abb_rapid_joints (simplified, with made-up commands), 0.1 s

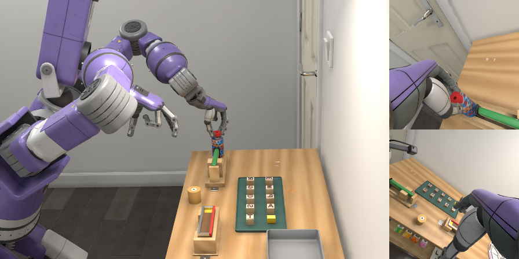R joints 154 27 -78 136 -88 100 -72, 355 -17 255, 0 0 -100, 100 0 0, 96, tips 15 -12 123, 24 105 124, 6 106 125, -10 40 66. L joints -14 125 42 123 66 -78 110, 505 290 114, 1 0 -100, -74 -68 0, 19, tips 15 -28 124, 24 -62 126, 6 -63 125, -10 -42 56. Torso joints 327. Base. Camera 614 -1277 796, -11 91 -39, 99 8 -8
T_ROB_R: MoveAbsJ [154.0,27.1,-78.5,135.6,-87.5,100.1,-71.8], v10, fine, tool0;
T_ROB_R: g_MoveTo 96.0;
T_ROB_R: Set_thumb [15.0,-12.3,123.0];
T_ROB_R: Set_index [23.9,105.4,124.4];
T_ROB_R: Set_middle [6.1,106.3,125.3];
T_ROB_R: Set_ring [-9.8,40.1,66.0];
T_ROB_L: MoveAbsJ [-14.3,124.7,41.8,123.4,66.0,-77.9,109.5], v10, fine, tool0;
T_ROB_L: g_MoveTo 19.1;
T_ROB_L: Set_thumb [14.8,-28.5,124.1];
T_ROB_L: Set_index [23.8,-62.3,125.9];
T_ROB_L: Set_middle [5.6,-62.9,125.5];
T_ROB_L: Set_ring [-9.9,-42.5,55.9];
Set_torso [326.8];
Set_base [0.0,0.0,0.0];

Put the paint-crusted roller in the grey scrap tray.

T_ROB_R: MoveAbsJ [154.0,27.2,-78.4,135.6,-87.5,100.0,-71.9], v10, fine, tool0;
T_ROB_R: Set_thumb [14.9,-12.0,123.1];
T_ROB_R: Set_index [23.6,105.5,124.3];
T_ROB_R: Set_middle [5.4,106.3,125.3];
T_ROB_R: Set_ring [-9.8,40.1,65.9];
T_ROB_L: MoveAbsJ [-15.7,128.8,43.1,120.5,71.1,-82.6,117.9], v200, fine, tool0;
T_ROB_L: g_MoveTo 4.7;
T_ROB_L: Set_thumb [16.8,-45.2,119.2];
T_ROB_L: Set_index [22.2,-54.1,123.4];
T_ROB_L: Set_middle [6.1,-55.2,122.5];
T_ROB_L: Set_ring [-9.8,-42.1,56.1];
Set_base [-0.2,-0.1,0.0];
